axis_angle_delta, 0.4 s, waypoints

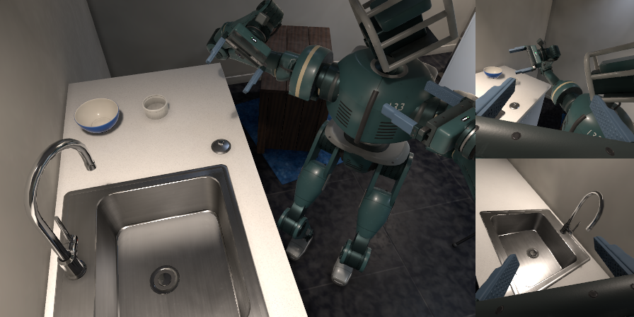R 334 -333 1258, 93 -3 -36, 20 -79 58, 110. L 342 91 1368, -44 -90 -7, -90 44 3, 110. Camera 986 100 1835, -55 -35 -76, -53 85 0

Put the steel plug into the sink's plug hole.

right position: -2.2 -8.0 -12.1; rotation: -0.24 0.97 -0.07 27.4
left position: 0.0 0.0 0.0
